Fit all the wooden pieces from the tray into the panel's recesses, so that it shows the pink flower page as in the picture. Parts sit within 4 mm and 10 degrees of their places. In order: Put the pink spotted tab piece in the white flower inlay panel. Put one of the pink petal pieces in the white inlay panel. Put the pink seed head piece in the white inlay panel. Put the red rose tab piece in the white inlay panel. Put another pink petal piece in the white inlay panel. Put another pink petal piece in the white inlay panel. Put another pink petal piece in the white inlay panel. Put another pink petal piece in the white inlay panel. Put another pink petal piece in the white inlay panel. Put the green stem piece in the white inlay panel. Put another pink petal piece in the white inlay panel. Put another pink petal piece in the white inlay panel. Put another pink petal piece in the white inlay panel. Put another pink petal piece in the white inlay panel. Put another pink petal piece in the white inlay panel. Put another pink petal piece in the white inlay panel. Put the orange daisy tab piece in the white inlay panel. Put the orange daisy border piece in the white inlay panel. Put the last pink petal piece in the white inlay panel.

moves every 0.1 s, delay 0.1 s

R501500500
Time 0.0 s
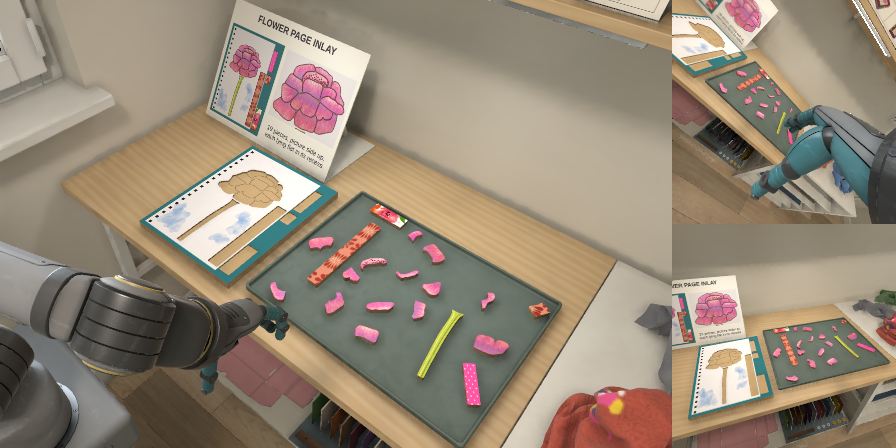C545 R474638337500600500566500575080t513490603i518589604m503590605e385594342

Rm500499500
Ri498500500m500484499
Ri496500500m500463488
Ri496500500m501453468
Ri497500500m502465463
hold
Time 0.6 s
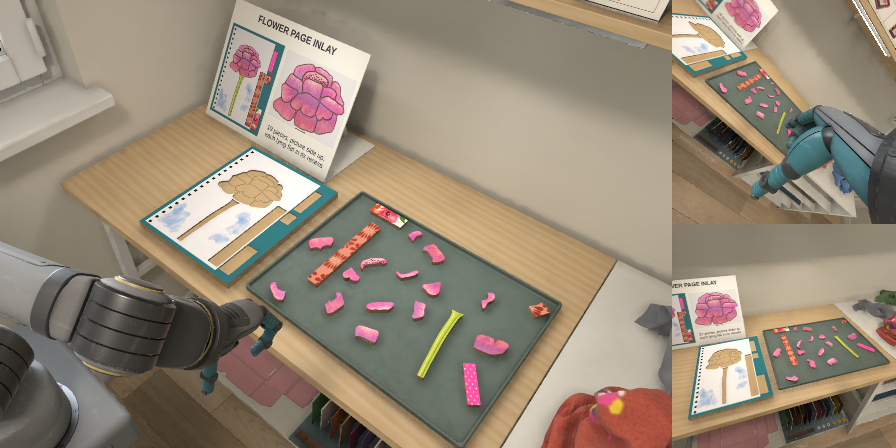C545 R474638337500600500566500575064t513490603i514589604m504545584e386594342

hold
Rm500499494
Rm500500496
Rm500500497 B503498500
B510492501
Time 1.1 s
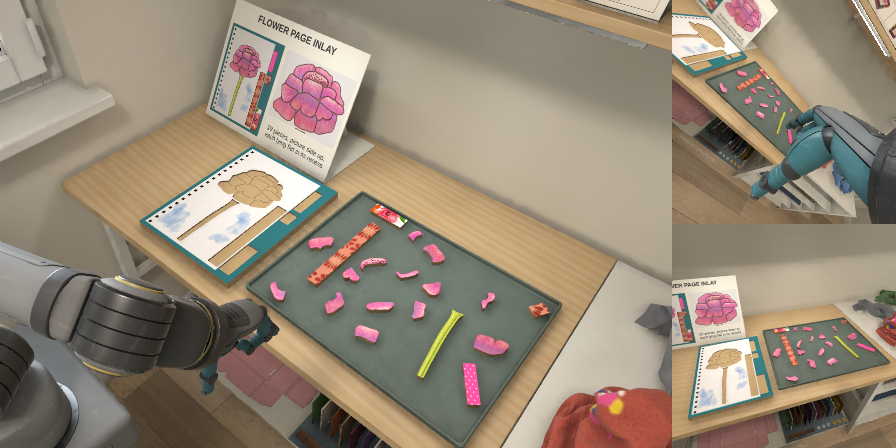C545 R474638337500600500566500575060t513489603i513589604m505537563e386594342

B521484502
B532476503
R503501501 B541470503
B547465504
B552461505
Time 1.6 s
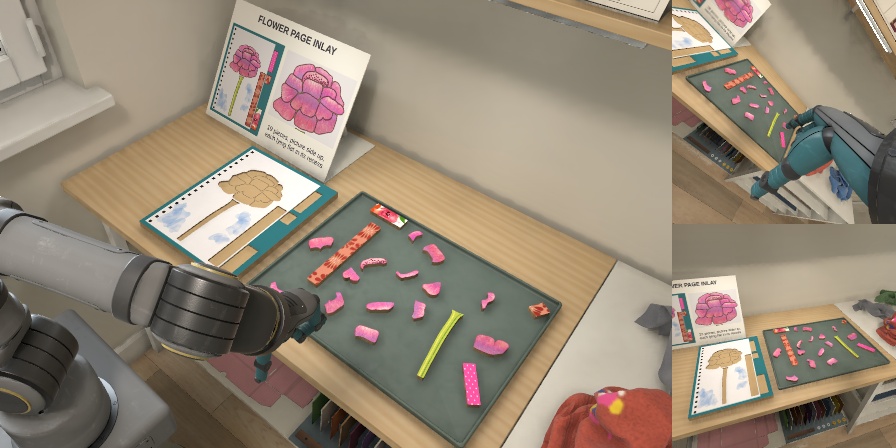C545 R491638341500600500565500576060t513489603i513589604m505536563e400594345

B555459505
B555459505
B552461504
B547465504
B540470503
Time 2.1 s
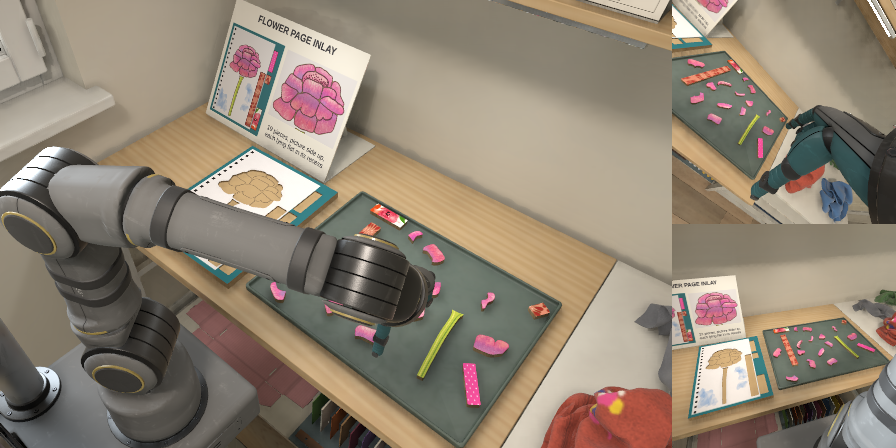C545 R523638350500600500564500577060t513489603i513589604m505536563e432594352

B531477503
B520484502
B510492501
hold
hold
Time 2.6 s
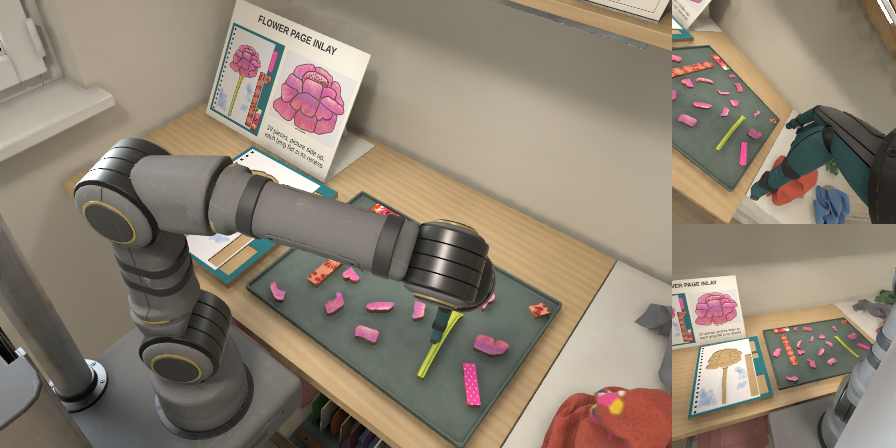C545 R538638354500600500564500577060t513489603i513589604m505536563e449594356

hold
hold
R503506502500502500500t500502501i500498501
R505513503500505500500t500507501i500493501
R508524505500510500500t500512501i500489501
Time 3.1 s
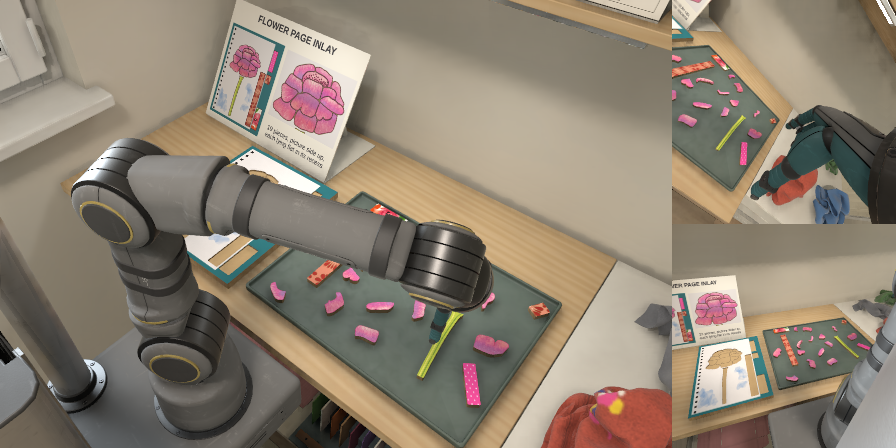C545 R537639354500600500564500577059t513490603i513588604m505536563e449594356

R512534507500515500500t500512501i500488501
R516545510500520500500i500492499
R520554512500525499500t500506499i500492499
R524559515500529499500t500503498i500490499
R526562516500532499500t500507499i500488500
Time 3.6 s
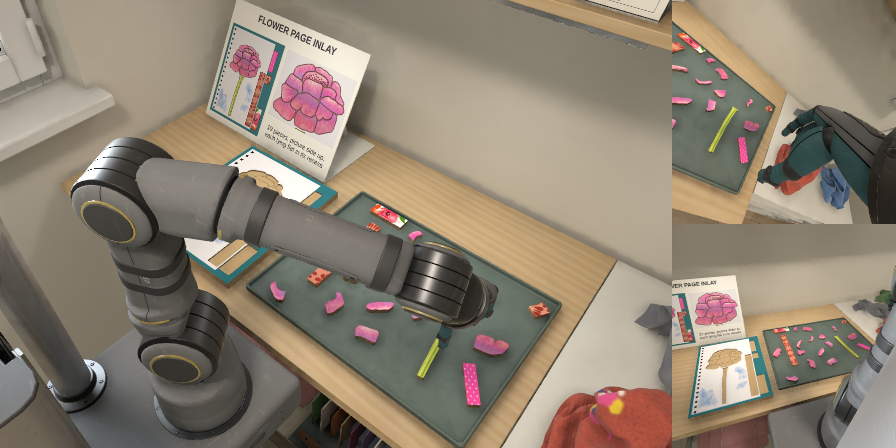C545 R543654357500600500580500560036t513505605i513571605m505536563e448594356

R527563517500534499500t500510500i500490500
R527563517500535498500t500511500i500496500
R526564516500533498500t500503500
R524562514500530498500t500507499i500491498m500500499
R520557513500525498500t500501500i500499500m500501500
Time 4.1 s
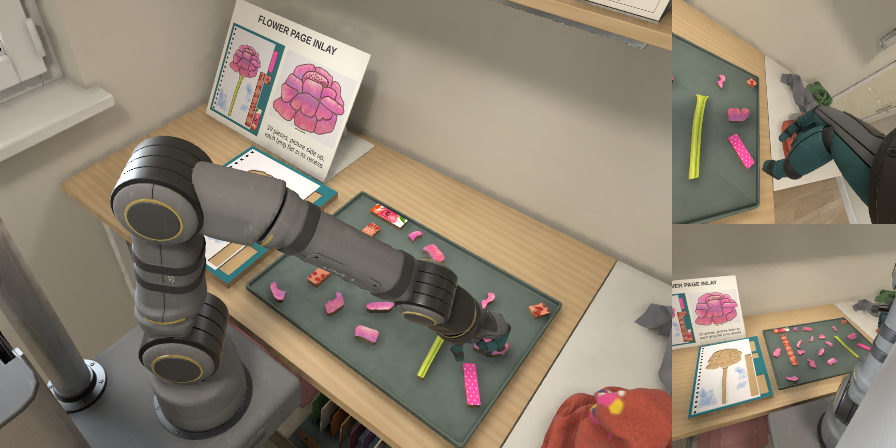C545 R554681364500600500599500515019t513516604i513559605m505536562e460594358

R517550512500520498500t500504500i500500501m500501500
R512541510500514498500t500510498i501493498m500500499
R509532507500509498500t500501500i499500500m500499500
R505523503t499500500i499502500
R503516501500503499500m500500501
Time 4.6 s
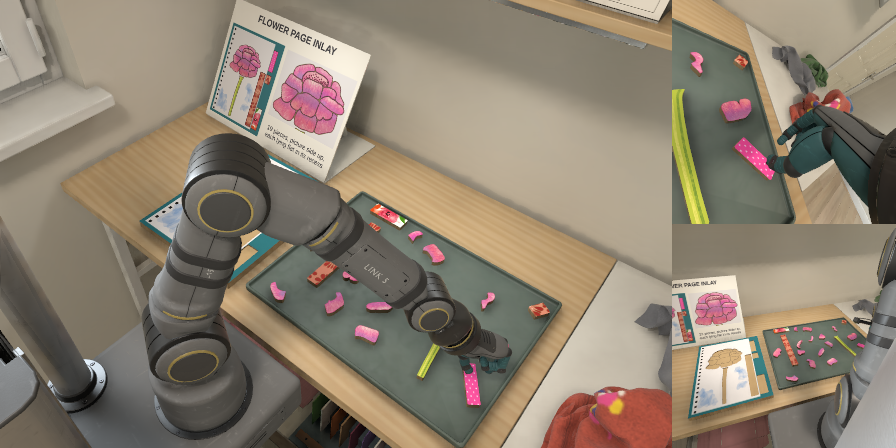C545 R558697367502600500600498496013t513521604i513557605m505536562e473598365

hold
Rt500499500
hold
R500501500
hold
hold
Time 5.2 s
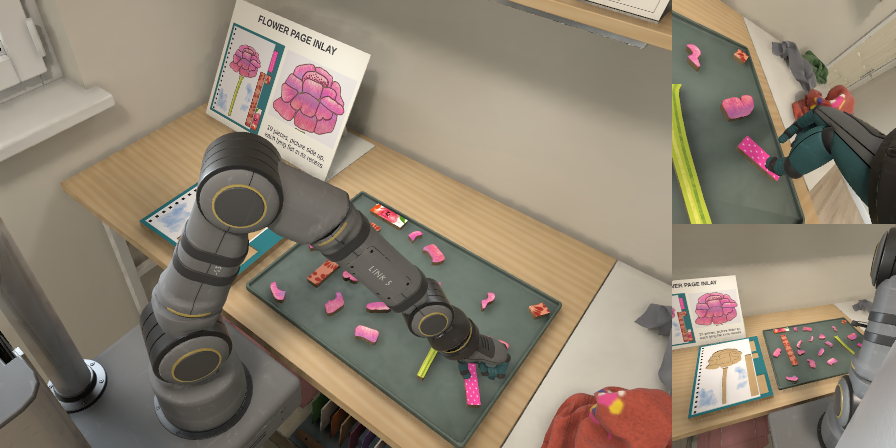C545 R558699367503600500600497494015t512520604i513559605m505536563e474599366

hold
R500502500
R499504500
R499506501
R498507501
R498507501
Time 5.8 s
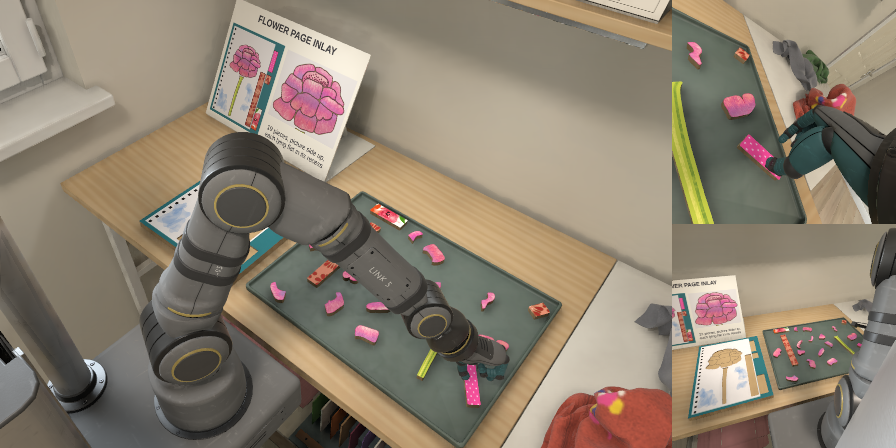C545 R558700367503600500600497494015t512520604i513559605m505536563e475599367

R498508501
R498507501500500501500
R499506501
R500505500
R500505500
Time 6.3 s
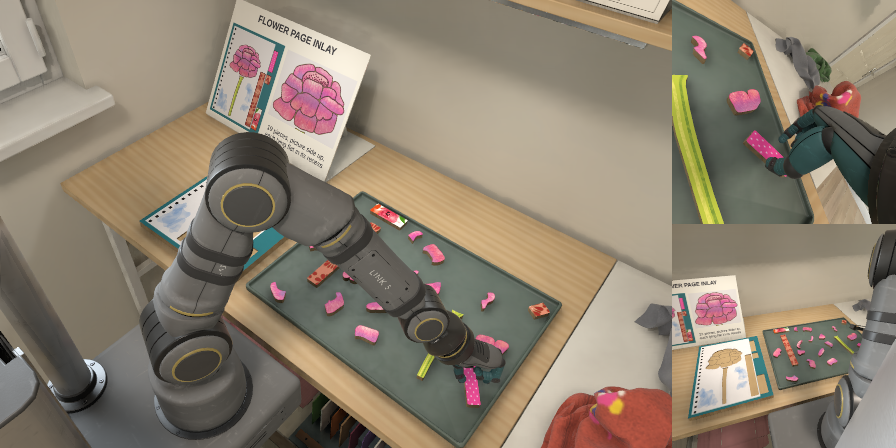C545 R557703367502600500600498494015t512520604i513559605m505536563e476600368

R500506500
R500506500
R500506500
R500505500
R500505500
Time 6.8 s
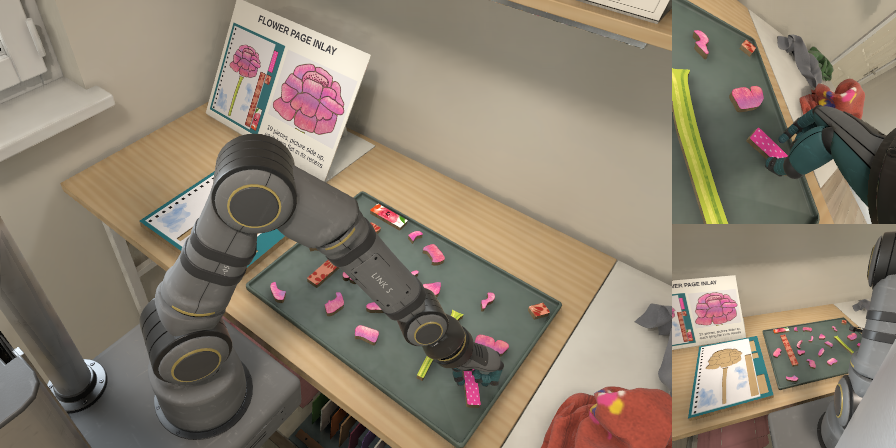C545 R557705367502600500600498494015t512520604i513559605m505536563e478601368

R500505500
R501506500
R501506500
R500500500
hold
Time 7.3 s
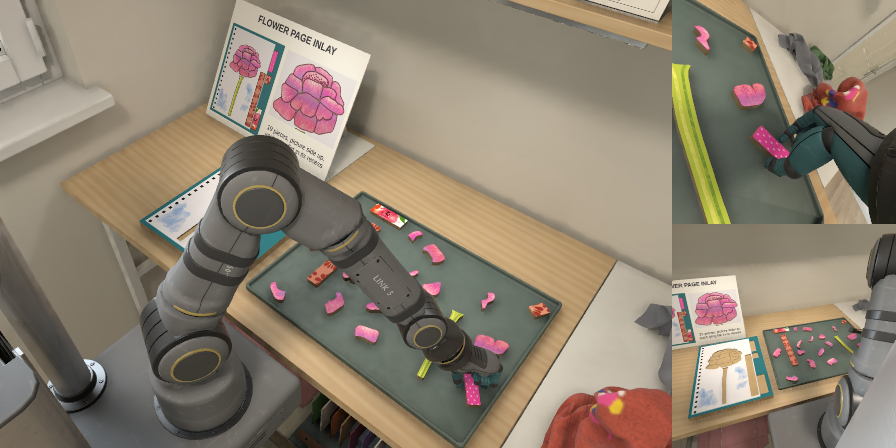C545 R557707367502600500600498494016t512519604i513559605m505536563e479601368

hold
Rt500500501
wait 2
R501500501
R501500501499499500500
R501499501t501500500
Rt501500500
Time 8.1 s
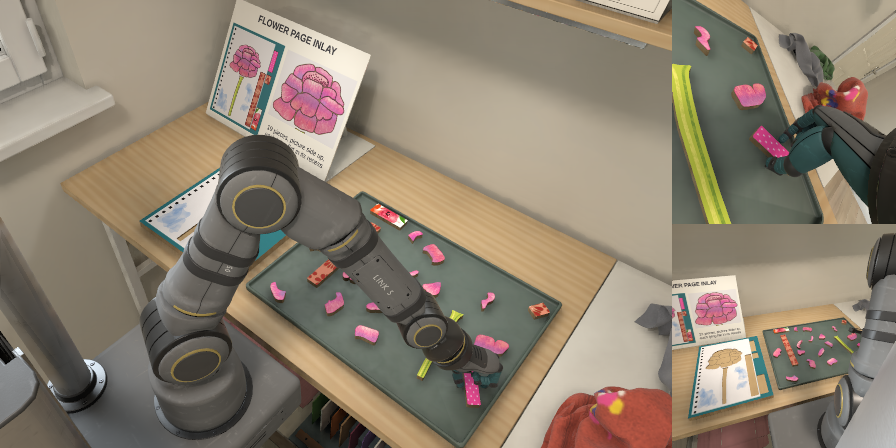C545 R557707367502600500600498495015t512520605i513559605m505536563e479601368

Rt501504500i500498500
Rt500506500i500496501
Rt500506500
Rt499506500i500495500
Rt500502499
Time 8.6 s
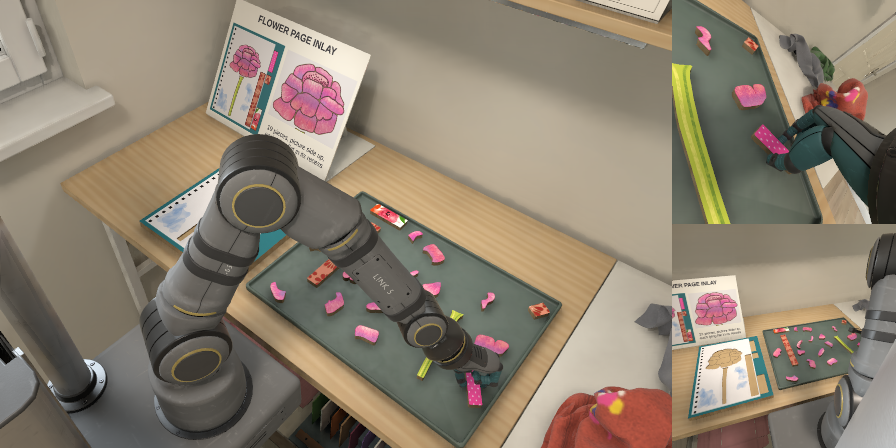C545 R557706367502600499600498495009t513525605i513556606m505536563e479601369

Rt500504498i501494498m500500498
R501499500
R501495500i501496499m500500497
R500490501
R498484504500501499500
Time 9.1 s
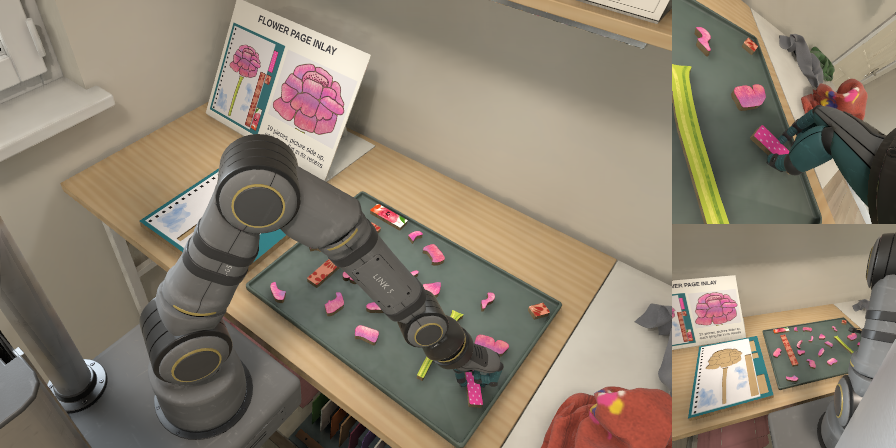C545 R557706367502600499600498495008t513525604i513555605m505537560e478601368

R494481510
R488481519500503500500
R483483527500504500500
R477487536500506501500
R473491542500507500500
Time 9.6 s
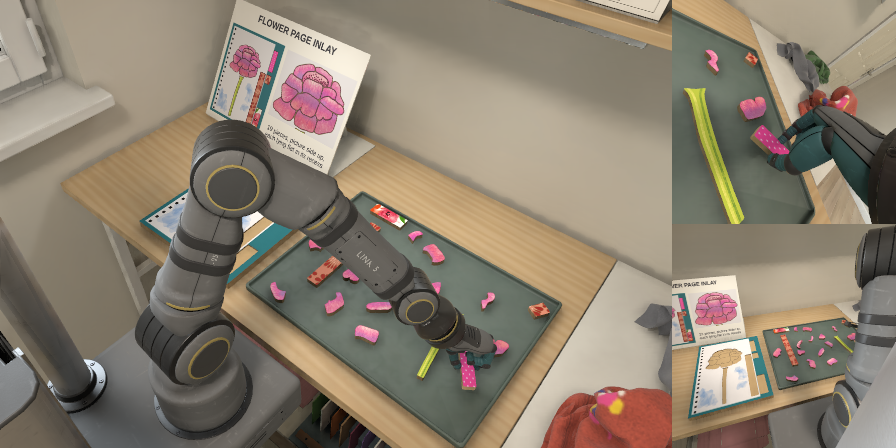C545 R554699373502600499600498492008t513525604i513555606m505537559e471599372

R469494550500508500500
R464495558500509500500e449513548
R459496565500510499500e443518546
R456497569500511499500
R455499571500511499500t501504500i500496499m500500499
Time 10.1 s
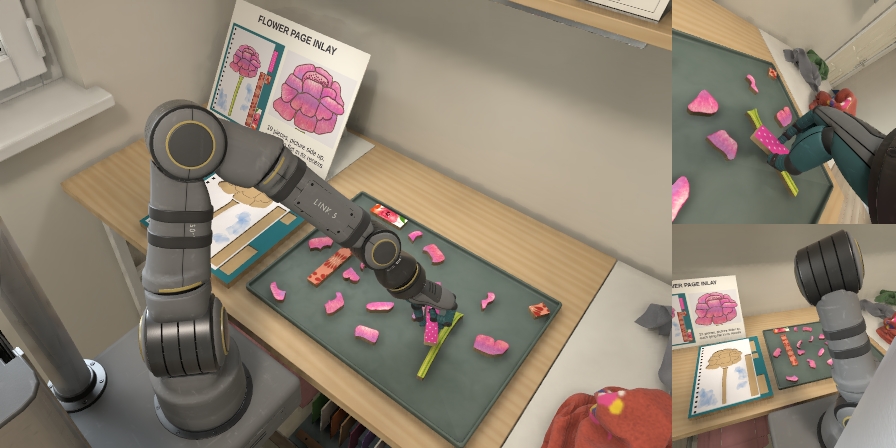C545 R538697396502600499598498479008t513525604i513555606m505537559e449603393

R455499571500511500500
R454500570500511500500
R454500570500511501500
R454501570500511501500
R454501570500511501500
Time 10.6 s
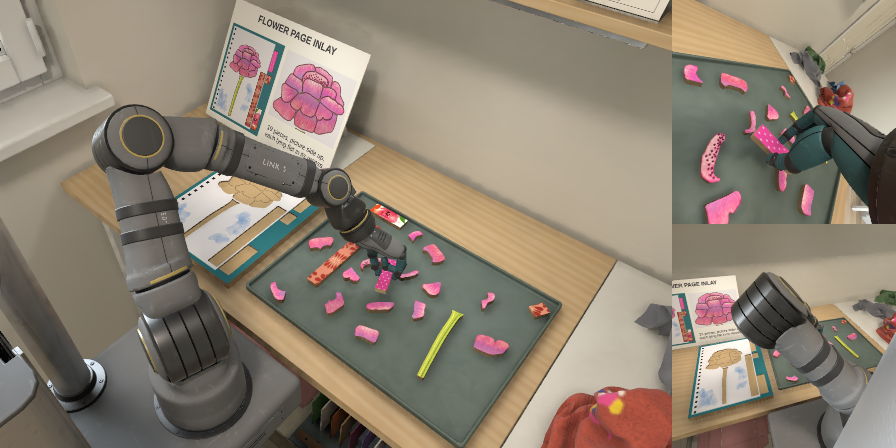C545 R520697423503600499593497464008t513525605i513555605m505537559e430615402

R454501570500511500500
R454501570500512500500
R454501569500512500500
R455501569500512501500
R456501567500511501500
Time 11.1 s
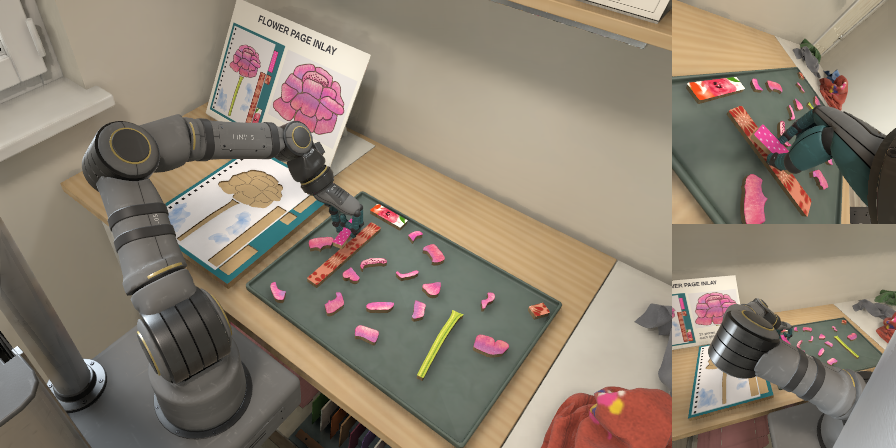C545 R504697447503600498587497451008t513525605i513555605m505537559e424624407

R459501563500510501500
R464502556500509501500
R471503546501507501500
R478505535501506501500
R485506524
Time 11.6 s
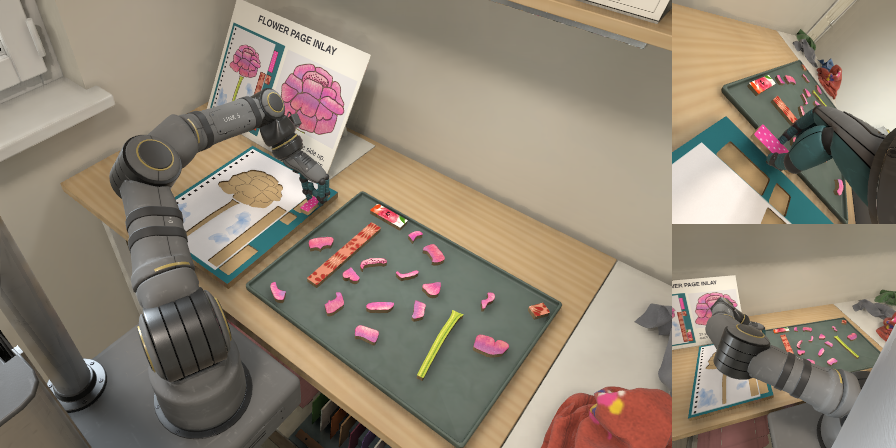C545 R488698470502600498580497441008t513525605i513555605m505537559e428636415

R491507515
R496505508500501500500
R499503503
hold
hold
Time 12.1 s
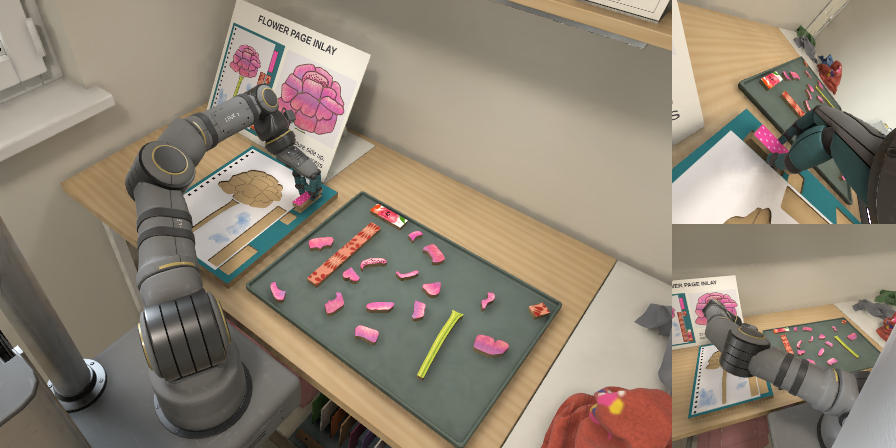C545 R485700475502600498579497438008t513525605i513555605m505537559e432641418

hold
R501500500
hold
R500502501501499501500
R500504501501498503500
R500507501
R501508500
R501507500
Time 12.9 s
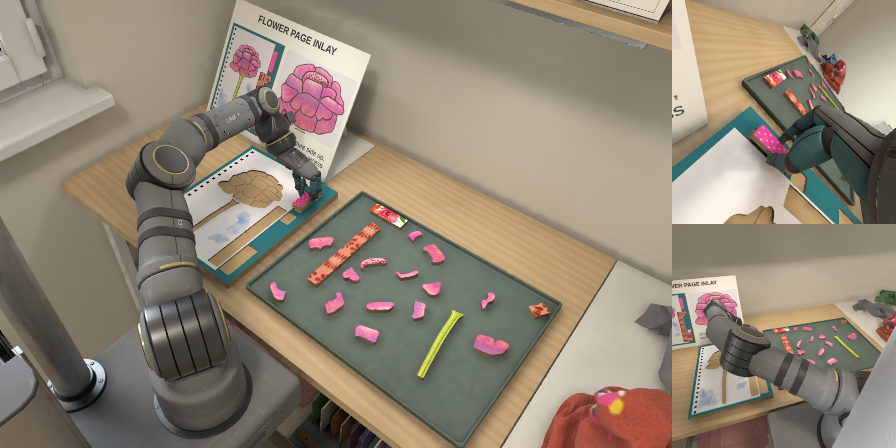C545 R485702475500600498580499440008t513525605i513555605m505537559e432641418

R501505500
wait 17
R502500500
hold
hold
hold
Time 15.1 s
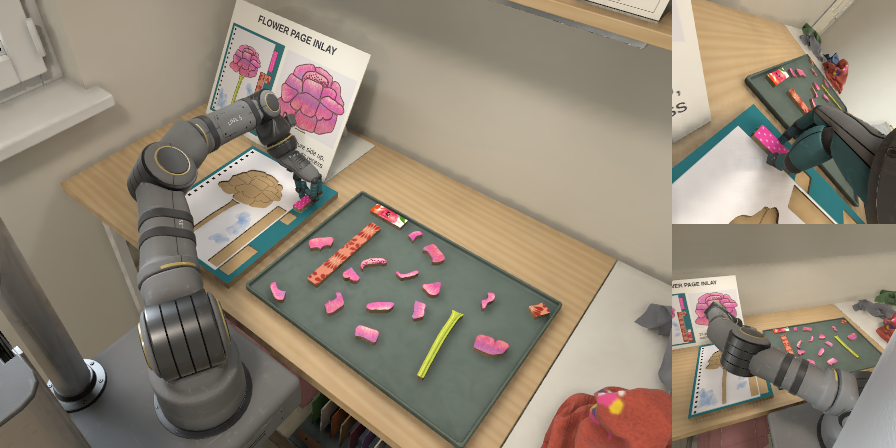C545 R485703475500600499580500440008t513525605i513555605m505537559e432642419

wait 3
Rt500502499i500498499
Rt500501500i500499500
Rt500499500i500501500
Rt500498500i500502500
Rt500497500i500502500
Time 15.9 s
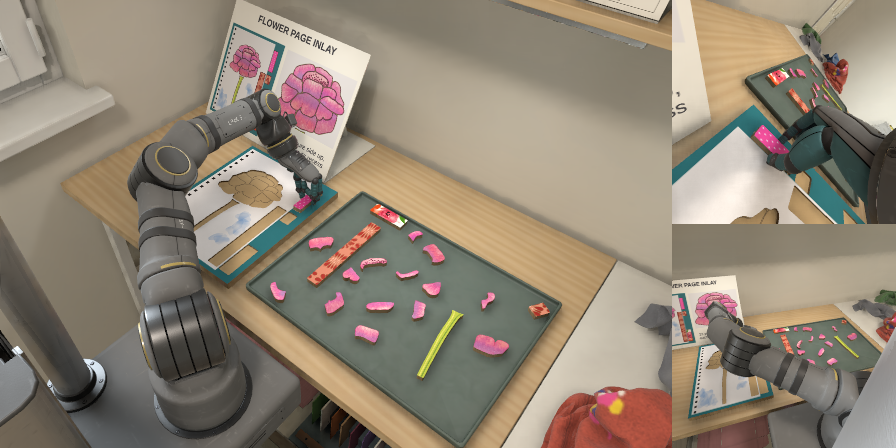C545 R485703475500600499580500440009t513524605i512556606m505537559e432642419

Rt500496500i500503500
Rt500495500i500503500
Rt500495500
Rt500495500
hold
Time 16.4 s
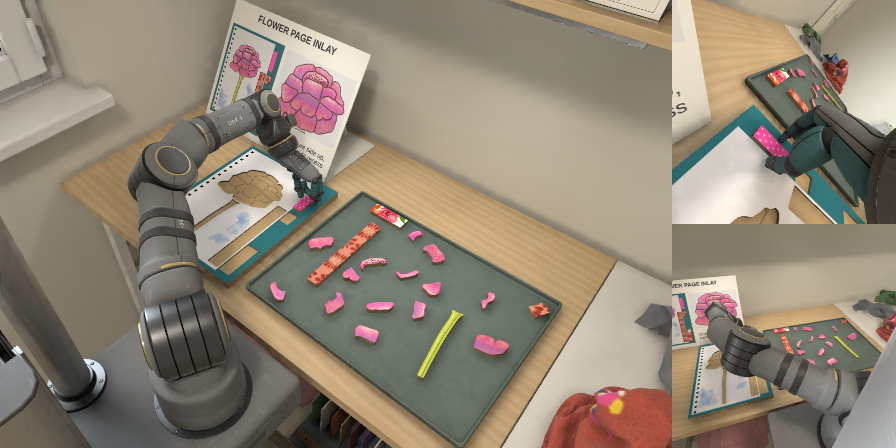C545 R485703475500600499580500440015t513520605i513560606m505537558e432642419

R501498499t501498500
R501493499
R502490497
R505488495500501500500t500501500i500499500m500500502
R511489489500503500500t499506500i500494500m500500504
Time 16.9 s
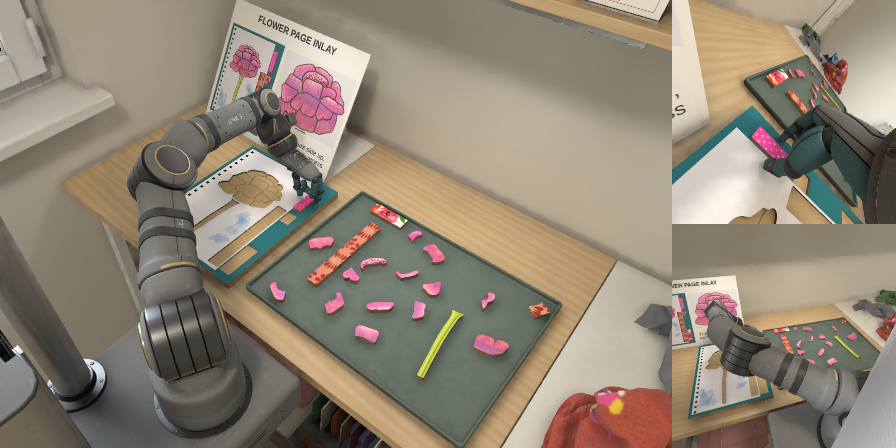C545 R485702475500600499580500440018t513517605i513560605m505537558e432641419

R519490481500506500500
R528491472500509500500t499505500i500495500
R536493463500511499500t500503499i500497499e501490497
R544495456499513499500t500503499i500496499m500500498
R549498450499515499500t501500500i500499500m499500500
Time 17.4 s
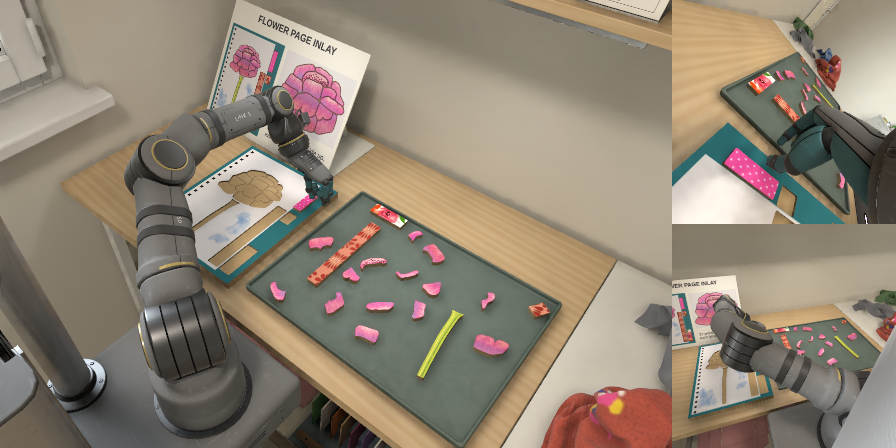C545 R493699468500600499575500434009t512523604i513554605m505536562e433637417

R552499447499516499500t500502500i500497500m500500499
R554500445499516499500m500500499
R554500444499516499500t500501500i500501500m500500501
R555499444499516499500i500503500
R553500446499516499500
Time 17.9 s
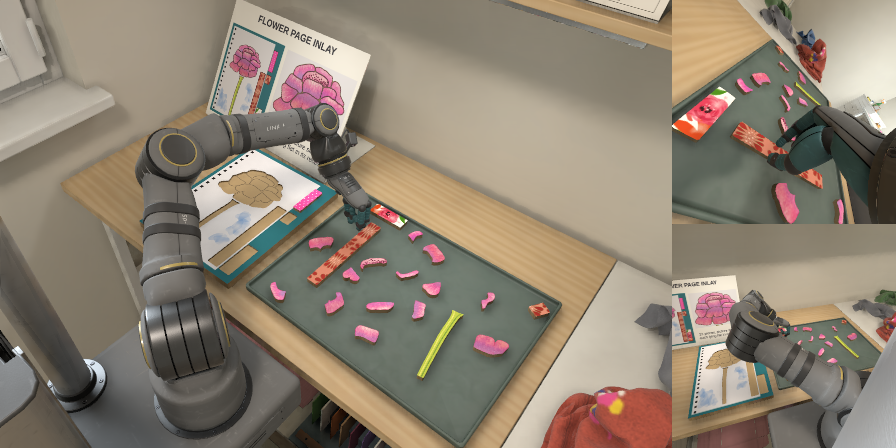C545 R513698449500600498560498420005t513526604i513551605m505536561e438634417

R550501449499515499500
R544502456499513499500
R536504463499511499500e524507503
R527505472499508499500
R519505480500506499500
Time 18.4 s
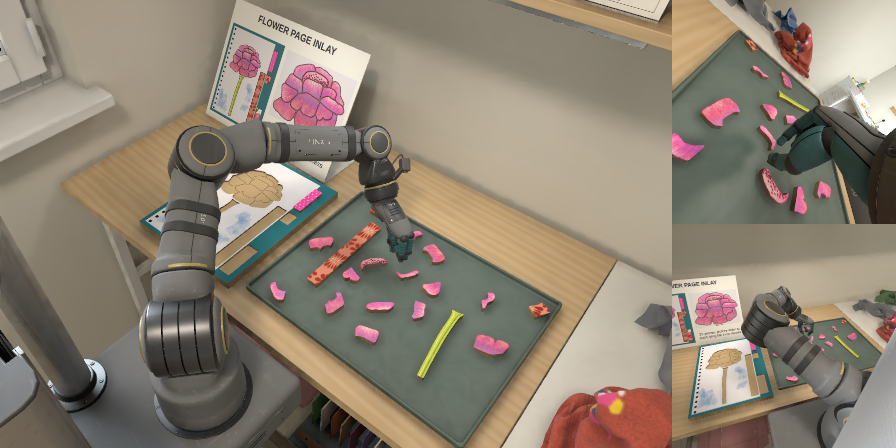C545 R531699430501600497543497410007t513526604i513553605m505536562e450634419

R512504488
hold
hold
hold
hold
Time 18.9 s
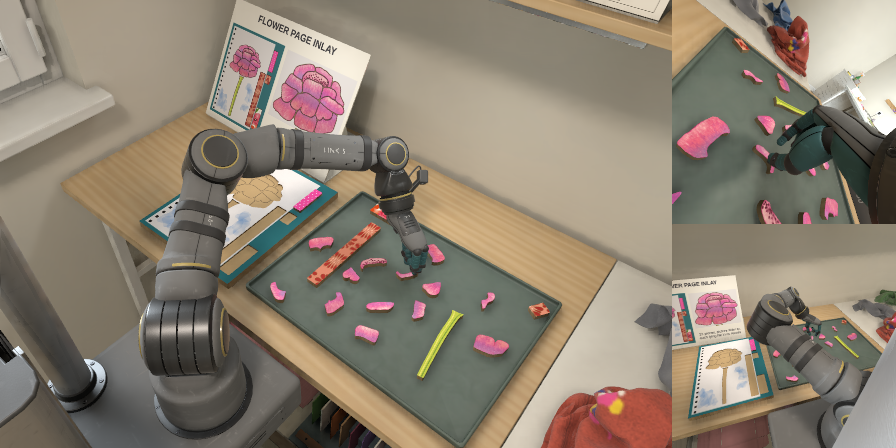C545 R536700425501600496538496408007t513526604i513553605m505536562e453636419

R500504499
R499509499
R499513499
R499515499499501500500
R500513499
R500511499t500502500i500498500
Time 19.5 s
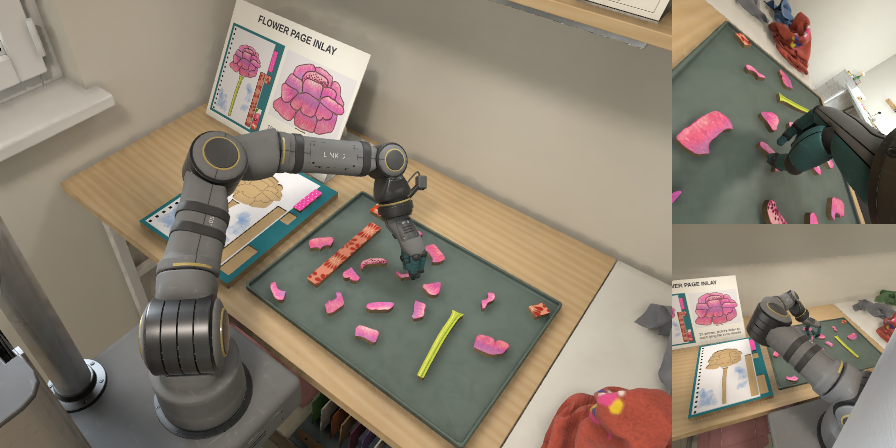C545 R536705425502600496538495408007t513526604i513553605m505536562e453638420

R500507499500500500500t500504500i500496500
hold
Rt500504500i500496500
R501500500t500503500i501496500
Rt500504500i501496500
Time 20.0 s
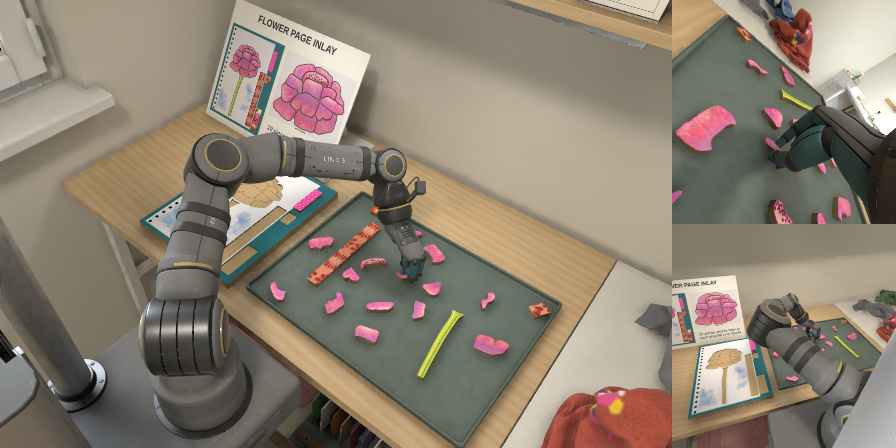C545 R536706424502600496538495408001t513530604i513549605m505536562e454639420

Rt500502499i500497499m500500499
Rm500500498
Rm500500497
R500495500t500504499i500497499
R500490500m500500498
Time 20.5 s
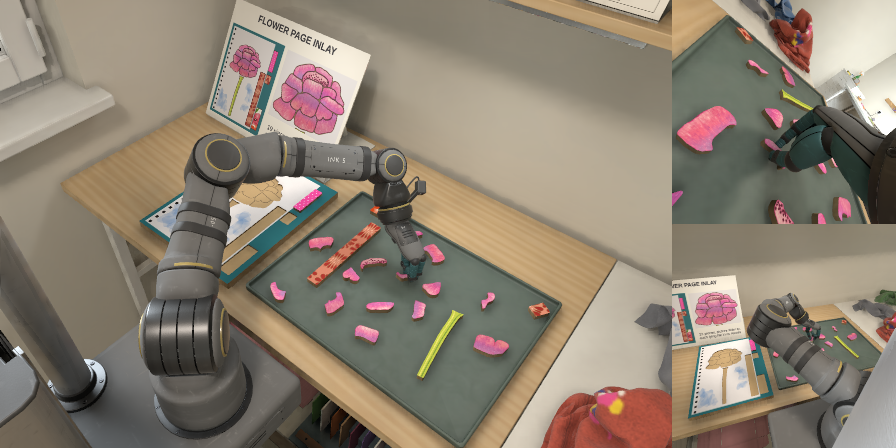C545 R536706425502600496538495408000t513529604i513548605m505537560e454639420

R497485503500497500500
R493482507500494500500
R485482515500487500500
R477483523500481500500
R467487532500473500500
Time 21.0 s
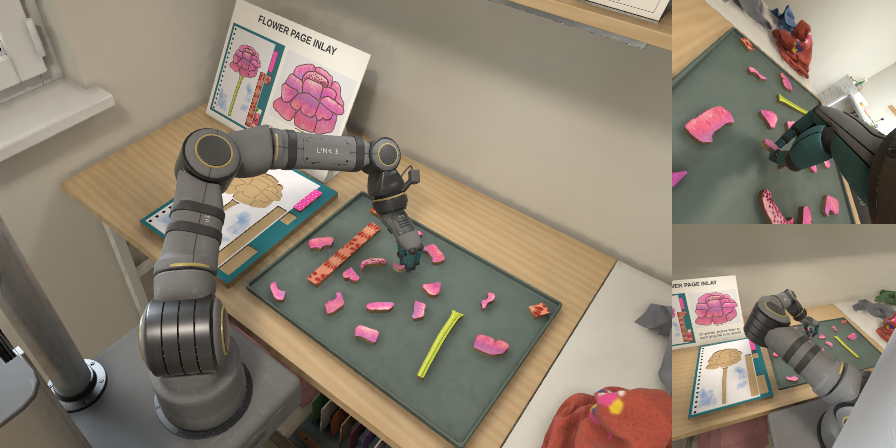C545 R533701427502600496545495411000t513530604i513548605m505537559e451635419

R459491540500467500500
R452496547500461500500
R447498552500458500500e452486481
R445499554500456501500e455487479
R444499555500455501500
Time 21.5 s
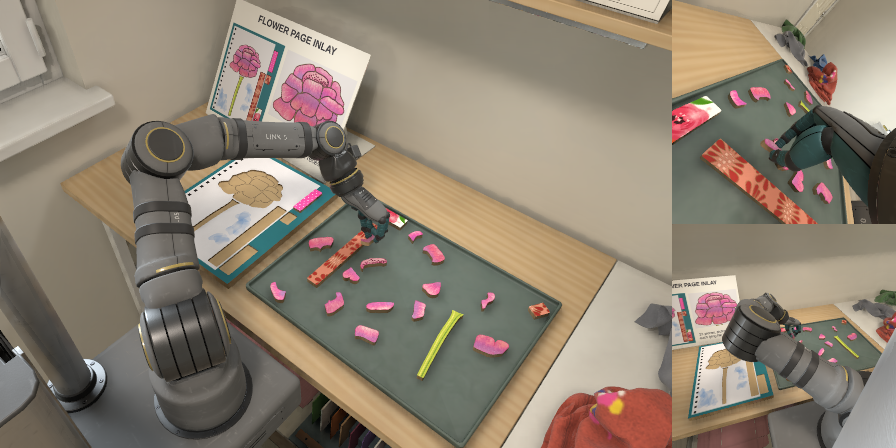C545 R516698444504600497580495441000t513530604i513548605m505537559e434629414

R443500555500454501500
R443500555500454500500
R443500556500454500500
R444500556500454500500
R444500556501454501500
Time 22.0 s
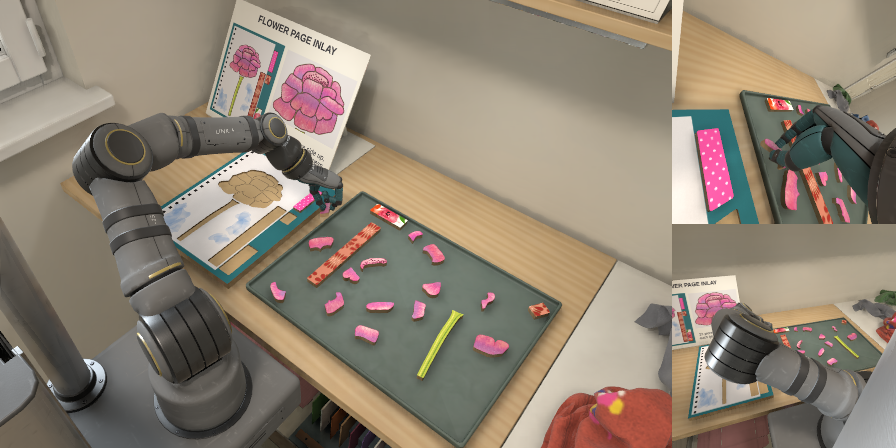C545 R492698467505600499600495504000t513530604i513548605m505537559e421624405

R445500555501454501500
R447500552501457501500
R452501548501460500500
R459502541501466501500
R468503532501473501500
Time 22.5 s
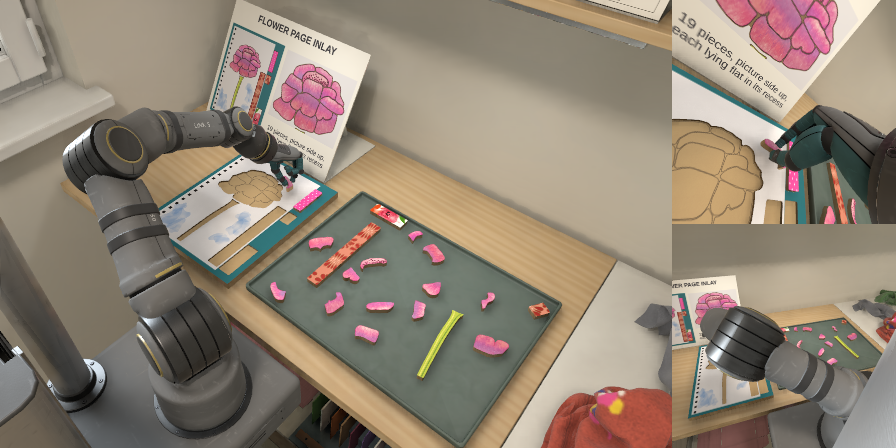C545 R473698485504600502584496554000t513530604i513548605m505537559e421620403

R478504523501481501500
R486504515501487501500t502503499m500500499
R492504508
R497502504
R499501501500499500500
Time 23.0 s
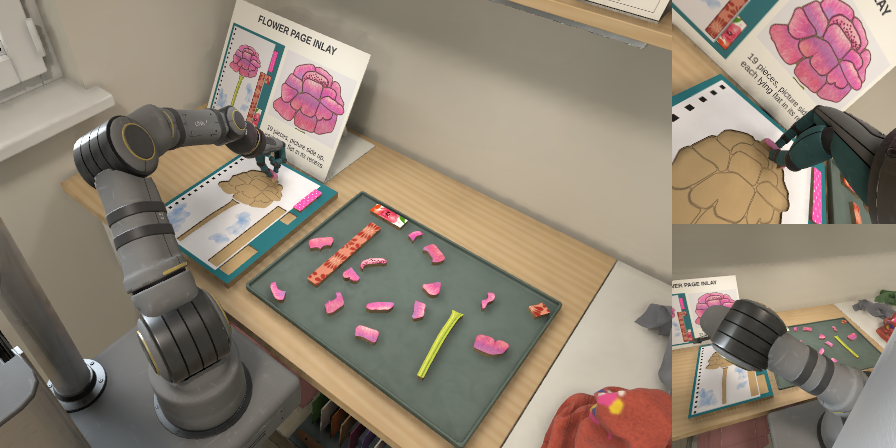C545 R465700493503600503570496571000t514530604i513548605m505537558e425620404

R501500500
hold
hold
hold
hold
R502499499
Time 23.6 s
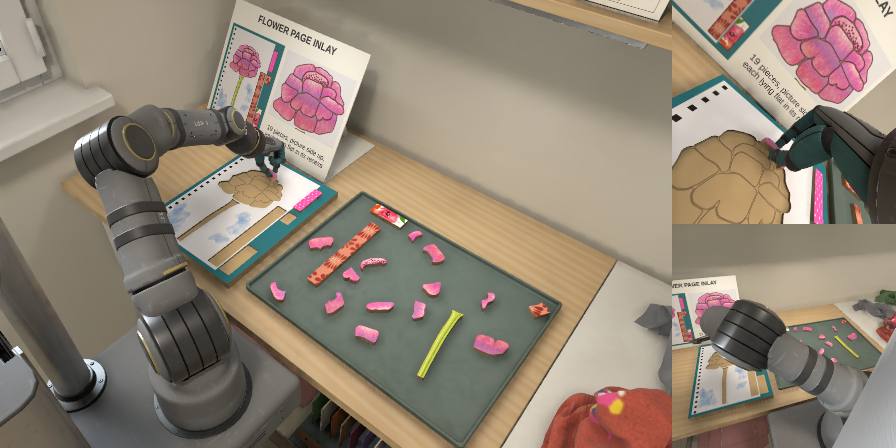C545 R465700493503600503570496572000t514530604i513548605m505537558e425620404

Rt499503499
hold
hold
hold
R500502500501501499500
R500504500503502498500
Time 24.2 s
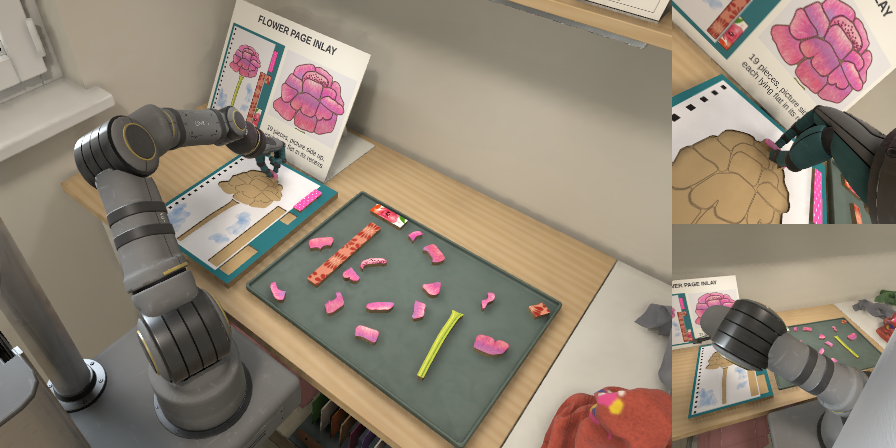C545 R465700493503600503570496572000t513530604i513548605m505537558e425620404

R499506500
R500507500502502499500
R501507500
R501506500
R500504500
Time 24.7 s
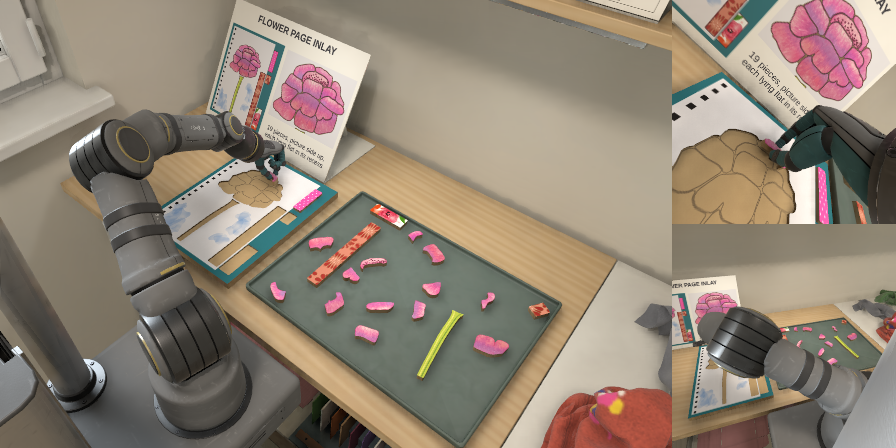C545 R465702493505600505571493570000t513530604i513548605m505537558e422622405

hold
hold
hold
hold
R502500500502501498500
R502501500505503497500
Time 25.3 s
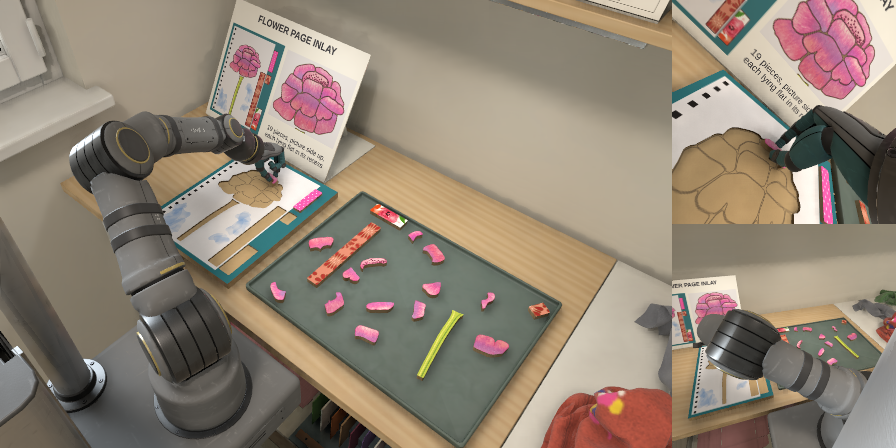C545 R465704493505600505571493570000t513530604i513548605m505537558e422623405

R501501500505503496500
R501500500
Rt500501500i500499500
Rt500499500i500501500
Rt500498500i500501500
